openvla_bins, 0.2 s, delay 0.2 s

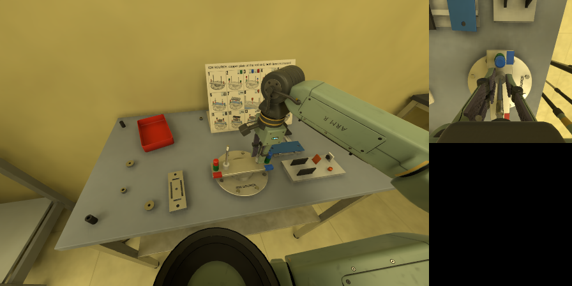R 154 42 503, 1 70 71, 17 70 -69, 20. Base. Head 2 45. Camera 1329, 0 -70 -71

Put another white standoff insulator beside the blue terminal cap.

128 131 131 128 128 128 32 128 128 128 128 128
